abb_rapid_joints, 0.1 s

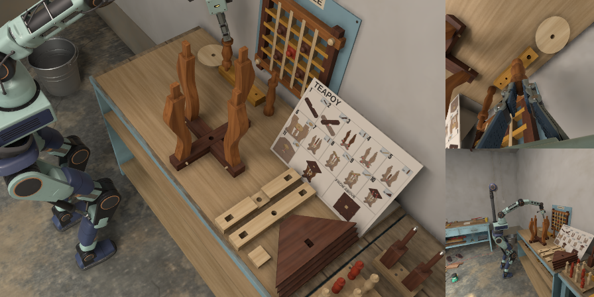R joints 26 56 34 55 -38 65 37, 727 -155 251, 20 -13 -97, 51 86 -1, 15. Torso joints 349. Base. Camera -38 -1112 1247, 37 46 -81, 79 -61 1
MoveAbsJ [25.6,56.4,34.3,54.9,-38.1,64.7,36.7], vmax, fine, tool0;
g_MoveTo 14.6;
Set_torso [349.2];
Set_base [0.0,0.0,0.0];

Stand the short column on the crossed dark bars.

MoveAbsJ [32.8,50.2,34.9,64.8,-36.4,61.9,35.7], vmax, fine, tool0;
g_MoveTo 0.0;
